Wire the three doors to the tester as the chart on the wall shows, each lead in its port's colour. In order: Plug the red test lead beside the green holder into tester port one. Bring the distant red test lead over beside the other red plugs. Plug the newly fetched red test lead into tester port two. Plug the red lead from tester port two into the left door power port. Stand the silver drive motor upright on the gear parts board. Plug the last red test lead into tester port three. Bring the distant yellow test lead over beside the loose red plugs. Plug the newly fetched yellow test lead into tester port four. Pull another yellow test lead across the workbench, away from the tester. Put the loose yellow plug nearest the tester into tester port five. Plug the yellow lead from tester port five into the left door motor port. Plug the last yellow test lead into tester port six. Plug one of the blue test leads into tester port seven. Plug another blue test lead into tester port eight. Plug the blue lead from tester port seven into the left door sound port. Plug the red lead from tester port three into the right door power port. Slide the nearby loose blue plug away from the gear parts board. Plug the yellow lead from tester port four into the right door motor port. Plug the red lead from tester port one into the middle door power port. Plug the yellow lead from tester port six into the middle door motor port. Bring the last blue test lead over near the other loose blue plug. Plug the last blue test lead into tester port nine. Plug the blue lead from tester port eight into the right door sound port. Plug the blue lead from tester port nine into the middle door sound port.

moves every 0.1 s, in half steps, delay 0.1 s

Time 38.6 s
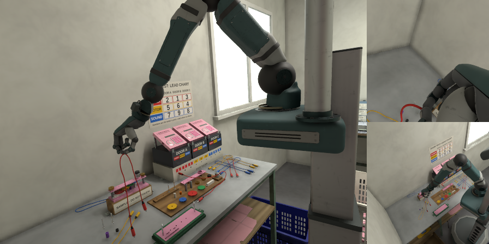C510 R449545409496595470409509539000t518538606i519551608m507544565e536428417

R505424509
R504430507500502500500t500503499i501497498
R502434506t500502499m500500501
R501440504m500500502
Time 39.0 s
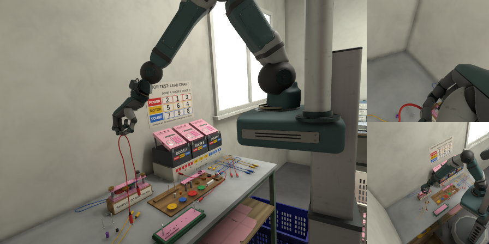C510 R450530411496595470409509541000t518538606i520551608m507544565e546422418

R500452503
R500464500m500500502
R500478500
R500486500
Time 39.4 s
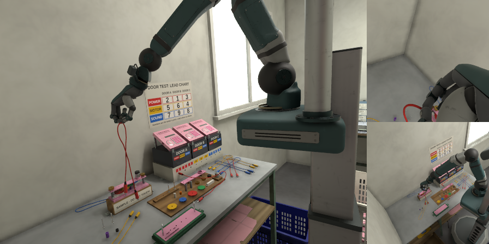C510 R450524411496595470409509541000t518538606i520551608m507544567e551420418

hold
hold
hold
hold
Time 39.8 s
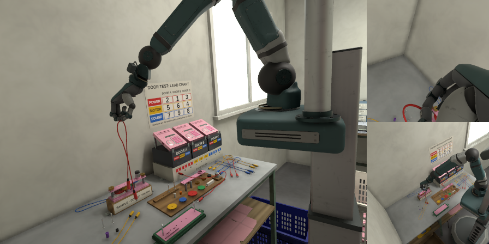C510 R450523411496595470409509541000t518538606i520551608m507544568e551420418

hold
hold
hold
hold
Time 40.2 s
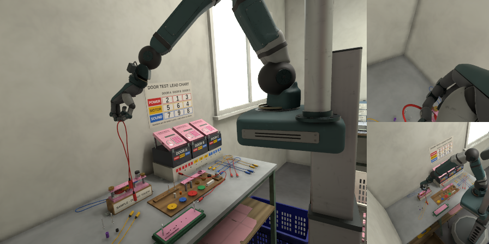C510 R450523411496595470409509541000t518538606i520551608m507544568e551420418

hold
hold
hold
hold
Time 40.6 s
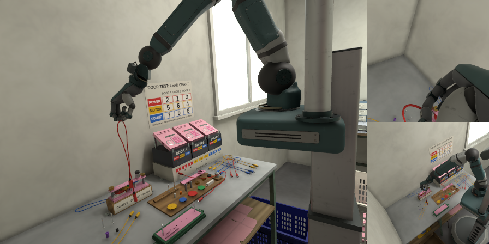C510 R450523411496595470409509541000t518538606i520551608m507544568e551420418

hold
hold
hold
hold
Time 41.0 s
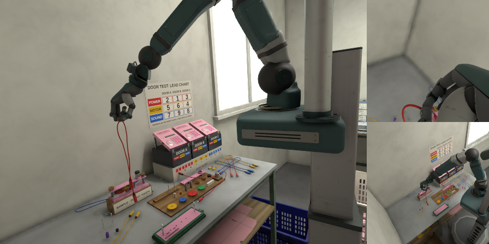C510 R450523411496595470409509541000t518538606i520551608m507544568e551420418

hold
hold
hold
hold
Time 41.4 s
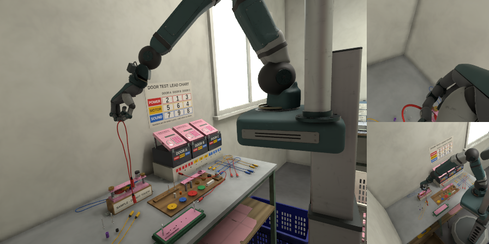C510 R450523411496595470409509541000t518538606i520551608m507544568e551420418

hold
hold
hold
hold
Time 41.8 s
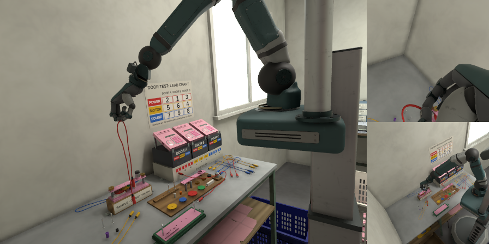C510 R450523411496595470409509541000t518538606i520551608m507544568e551420418

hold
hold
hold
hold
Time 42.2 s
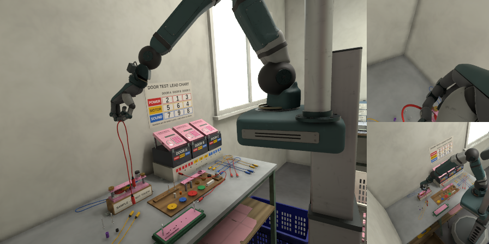C510 R450523411496595470409509541000t518538606i520551608m507544568e551420418

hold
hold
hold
R503500503
R507500505499502498500
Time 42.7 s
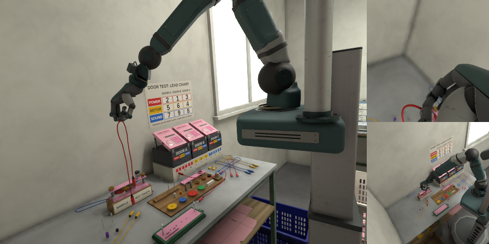C510 R450523411496595470409509541000t518538606i520551608m507544568e551420418

R515500511497508497500
R524498516493512495500
R535498522492516494500
R545500530491522492500
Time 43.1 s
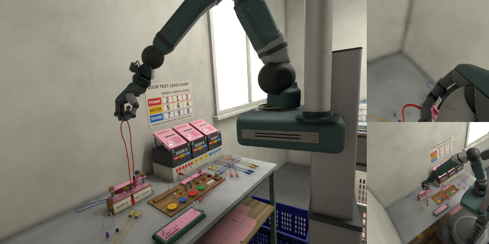C510 R455523414497594467413514547000t518538606i520551608m507544568e555419418

R557500538488528489500
R565500544485534486500
R577500549484540482500
R587502554483544480500
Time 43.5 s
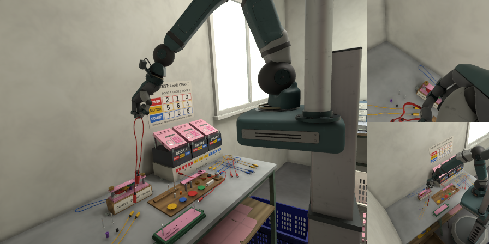C510 R468523422496591458429527565000t518538606i520551608m507544568e564416420

R597502556482552476500t500503499
R604504558480556475500
R602508557482556470500m500500499
R598512552482556468500t500504498i500496497m500500498
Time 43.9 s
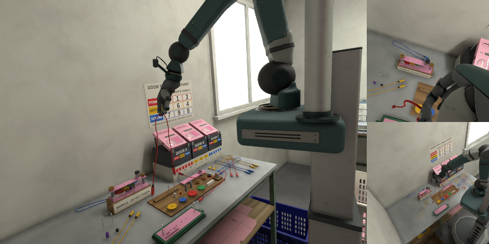C510 R489524432492585448464546581000t518539606i520551608m507544567e575414419

R593518546482554468500
R585524540485550468500m500500498
R576534535485544468500
R565540529487538469500
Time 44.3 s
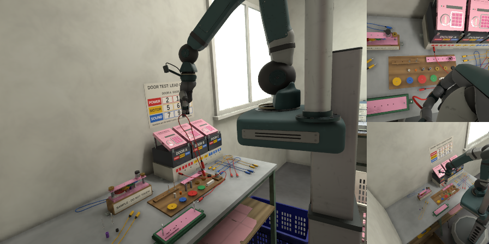C510 R508530440491580441510560579000t518539606i519551608m507544565e577414420

R551548522486530472500
R544554517489526475500
R536558514490520479500
R529562515491516484500
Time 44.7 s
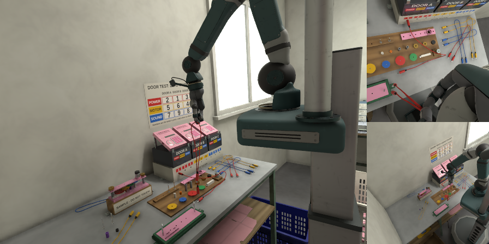C510 R516540444493577437532562572000t518539606i519551608m507544565e568416426

R524564516494514487500
R523564517495512491500
R523562520496510495500
R525560523497510497500
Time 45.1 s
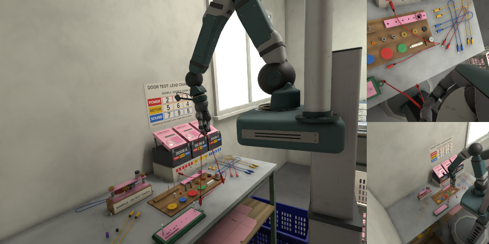C510 R522553449492575434542563566000t518539606i519551608m507544565e557420436

R529558525499512498500
R533558529497514500500
R536558532498514501500
R537556534500516503500
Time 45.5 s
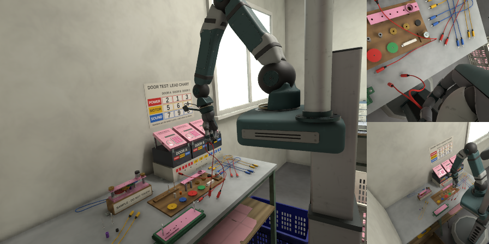C510 R530567457485573433549564559000t518539606i519551608m507544565e551426448

R539556532502516506500
R539556532505516506500
R538558531507514508500
R536560532511512509500
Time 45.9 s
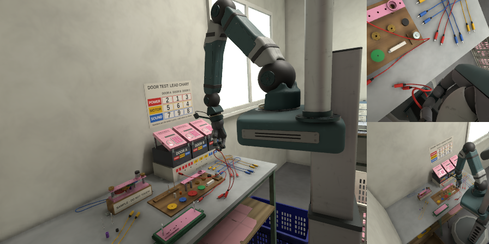C510 R538577463476574437552565556000t518539606i519551608m507544565e551433461

R536562532517512514500
R536562532524512516500
R536562532531512518500
R536560532537512518500
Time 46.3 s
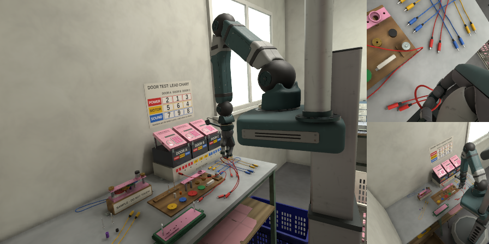C510 R546591471463579451551561561000t518539606i519551608m507544565e554443475

R539560532544510517500
R542560533550508518500
R543560531553508515500
R543558531553508512500
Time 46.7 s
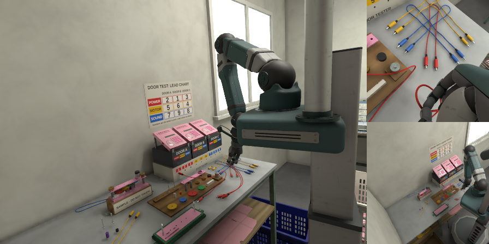C510 R553604479451585481549544575000t518539607i519551607m507544565e559463491

R542556530552508508500
R541554528549508505500
R539552527544506502500
R535550525538506498500
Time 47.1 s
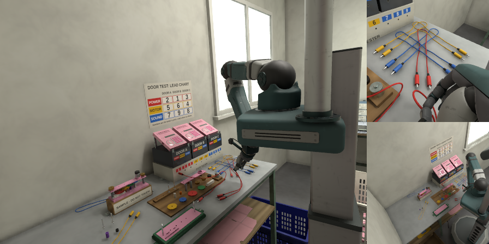C510 R561615486448585512551519584000t518539607i519550607m507544565e567492501

R531544523531506496500
R527538522524506497500
R523532517517504496500t500503498
R520528514512502495500i500497499
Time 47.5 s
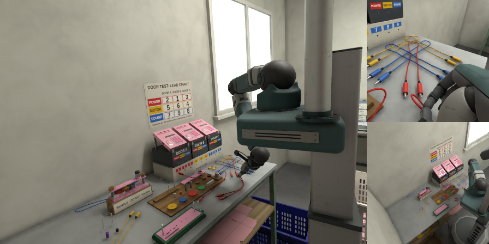C510 R567623491451582529554503584000t518539607i519550607m507544565e575509502

R516522512506502495500i500498499m499500502
R512518508503502497500t500503499
R508512506503502497500m500500502
R505508503m500500502
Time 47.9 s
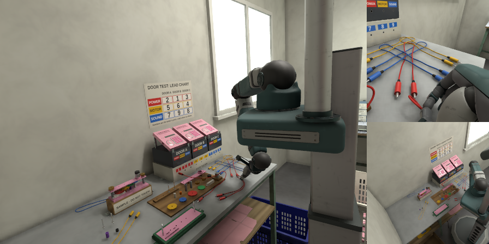C510 R569627493453582532555499583000t518539607i519550607m506544566e578513502

hold
hold
hold
hold
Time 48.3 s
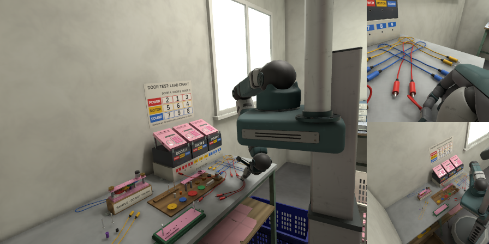C510 R570627493453582533555498583000t518539607i519551607m506544568e578514501

Rt500499499i500503500m500500502
Rt500493500i499511500m500501503
Rt500489501i498515501m500501504
Rt499490501i498512500m500500502
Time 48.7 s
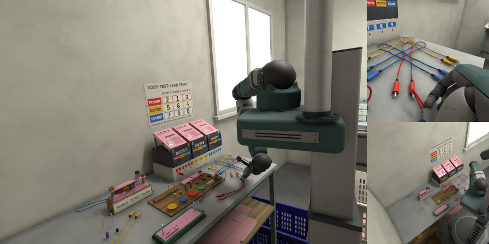C510 R570627493453582533555498583004t518533607i518560608m506545571e578514501

Rt500494501m500500502
Rt500498499m500500502
Ri500501500
hold
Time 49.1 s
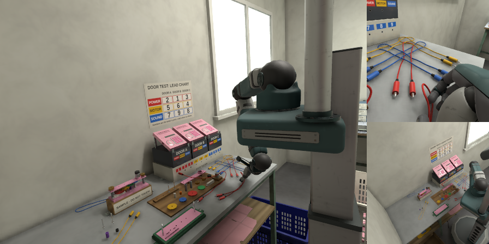C510 R570627493453582533555498583013t518528607i517566607m506544573e578514501

Rm500499501
hold
hold
hold
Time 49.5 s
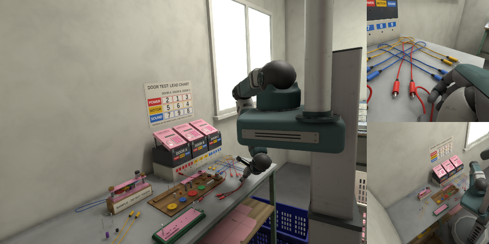C510 R570627493453582533555498583012t518528606i517567607m506544574e578514501

R504486502
R505472503500502500500
R507460505
R507454508500504500500
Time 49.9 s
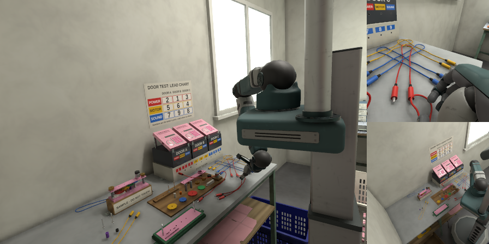C510 R571622494454582533556498583012t518528606i517567607m506544574e579509502

R508450506
R507452505
R496456495493498498500
R480462480485490498500
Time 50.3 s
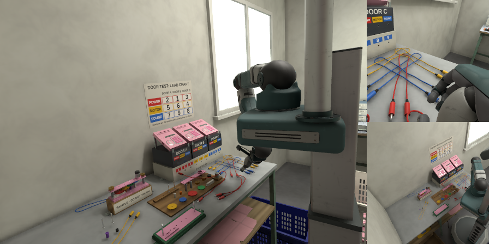C510 R572612495454583532557500582012t518528606i517567607m506544574e580498503

R460474460473480494500
R463488463476480494500
R480498480486488496500
hold
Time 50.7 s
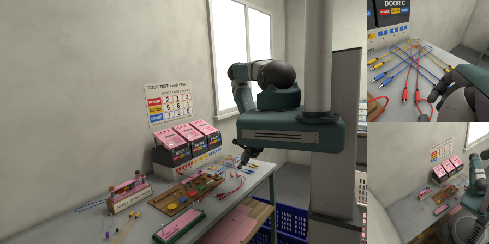C510 R566609488455588515548510587012t518528606i517567607m506544574e573488501

hold
hold
R489506496500496500500t499494500i499506500
R478512493502490499500t498486506i498517508
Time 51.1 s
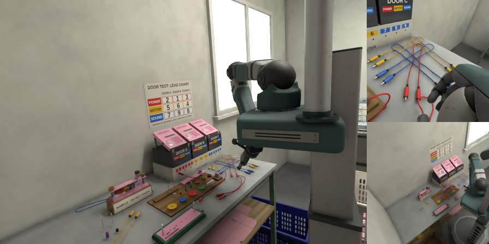C510 R564610487455588513545510588017t517525606i517570608m506544574e572488501

R467520489502484499500t498483513i498521516
R458524486500482500500t499482516i499516514
R459522480501482502500
R464520473503482500500
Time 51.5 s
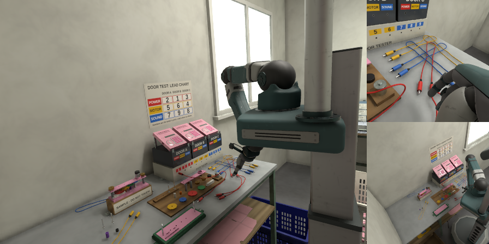C510 R556615484454588508534509594047t516504623i515590624m506544574e562493500

R472514474503486500500
R478508474503488500500
R473508460504484502500
R467512447505478503500
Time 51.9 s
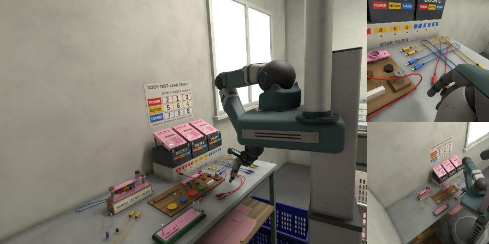C510 R552616478453588506525507597047t516504624i515589624m506544574e554500498

R468512448505480503500
R475508459505482503500
R477508464505484503500
R474508461503482503500
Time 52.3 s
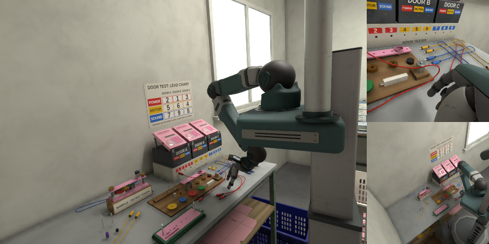C510 R546619468451587503511503599048t516504624i515589624m506544574e543510493

R465510448505474503500
R459514435507466505500
R466512442507470505500
R476508460504480505500
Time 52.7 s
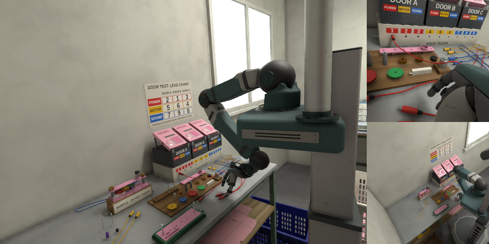C510 R538621456448586496489499599048t516504624i515589624m506544574e530518482

R489504481501490502500
hold
hold
hold
R498500494492498494500
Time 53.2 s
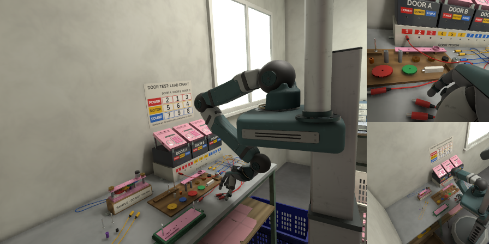C510 R538621454448585494486499599048t516504624i515589624m506544574e527520479

R496500490485494486500
R494502487479492479500
R495508486477494477500
R496516493484496485500
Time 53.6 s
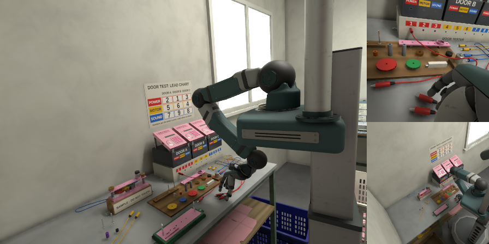C510 R537622452458589482483511598048t516504624i515589624m506544574e523509478

R495522504493500492500
R493516519499504498500
R491506532500508500500
R492500531
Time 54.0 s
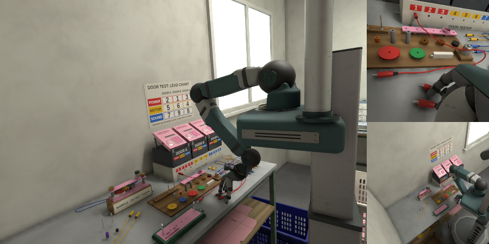C510 R536626454462590479486517597048t516504624i515589624m506544574e524507479

R493500525500504500500
R493500519500504500500
R495498518500504500500
R498500513
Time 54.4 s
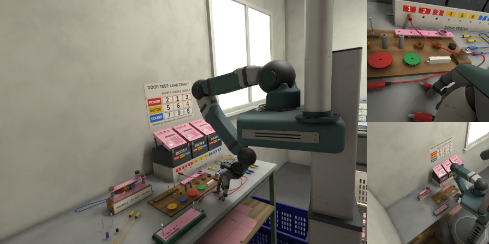C510 R534626459461590480488517598048t516504624i515589624m506544574e526504481

R500500506
hold
hold
R500498500i500499499
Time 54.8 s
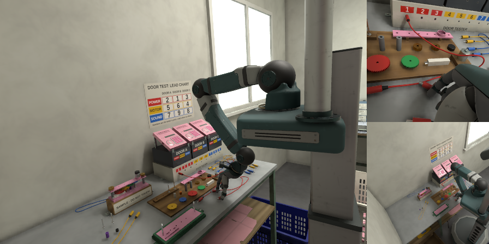C510 R534626460461590480489517598048t516504624i515589624m506544574e526504481

R500488500t500506494i500490487
R504482499503502503500t500511486i500488484
R521490497512508511500t500510484i501491487
R539504496521514518500t500509488i501492494
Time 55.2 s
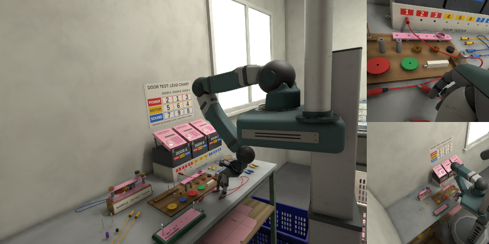C510 R536623460458589484491513599031t516515612i516577609m506544574e528505483

R541510496524514519500t501510495i501491499
R533512495522510516500t501510498
R517510496512506508500t501510499i500495500
Rt500502500i500498499
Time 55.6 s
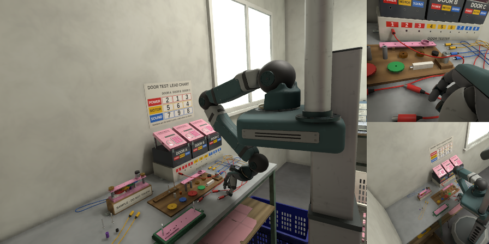C510 R542625459448586499497499600015t517526606i517568608m506544574e534522484

R501500502501502502500t500502498i501492496m500500498
Rt500499500i500498500m500500501
Rt501502500m500500501
Rt500504499i500497500m499500500
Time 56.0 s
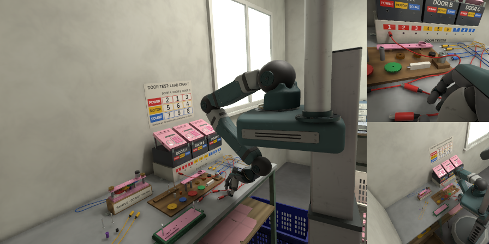C510 R542625459448585500498498600012t517527606i518564607m506543574e535523484

R497502500500498500500t500502500i500500501m499500500
R485508498500492500500t500504499i500496499m500500499
R471516494500488500500t500499501i499502501m500500501
R469526495500486500500i500502500
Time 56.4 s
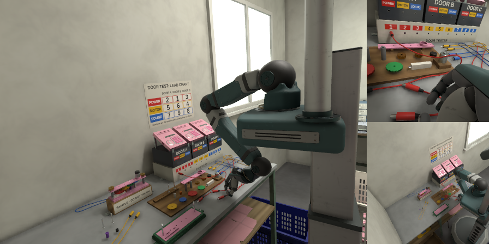C510 R539627459448585498493498600007t517531606i518563607m506543573e532523482

R476532497500490500500
R487526498i500501500
R496516498
hold
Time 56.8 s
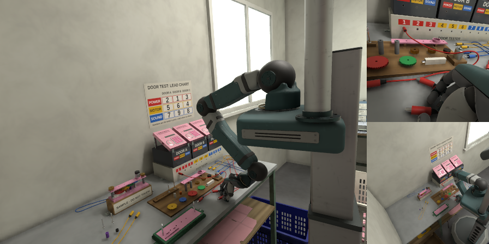C510 R536632458447585495489498599010t518530606i518565608m506543574e529525479

hold
Rt500500501i500499500
R498504501t500504501i500495500
R497504503
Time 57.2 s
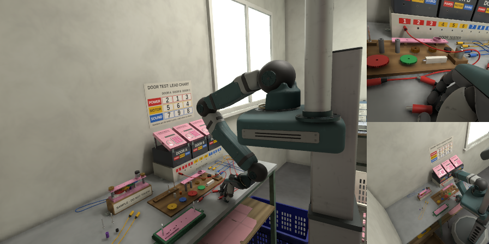C510 R536632458448585495489499599009t518530606i518565607m506543574e529525479

R495504504
R495504504i500496501
R495504504500500500500t499502501i501496501
Rt499497500i500500501
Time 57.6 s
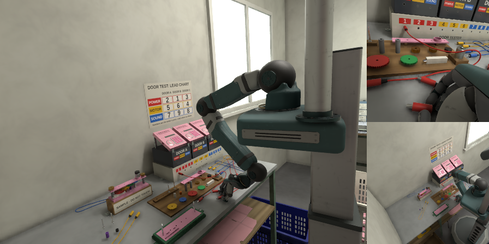C510 R535632458448585495488499599003t519534606i518559608m506543574e529525479

R497504503t499501499i500498499m500500499
Rt500504499i501496498m500500497
Rt500505499i501495498
Rm500500497
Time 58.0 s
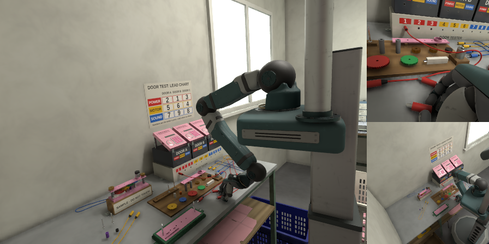C510 R535632459448585495488499599001t519534605i519557607m506543572e529524479

Rt499505498i500495498m500500497
Rm501500497
Rt500507497i501494497m501500497
Rt501513494i503488494m500500497
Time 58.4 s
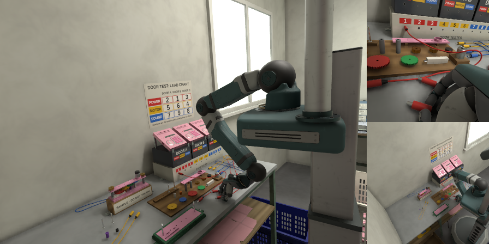C510 R535632459448585495488499599000t519535605i519557607m506543569e529524479

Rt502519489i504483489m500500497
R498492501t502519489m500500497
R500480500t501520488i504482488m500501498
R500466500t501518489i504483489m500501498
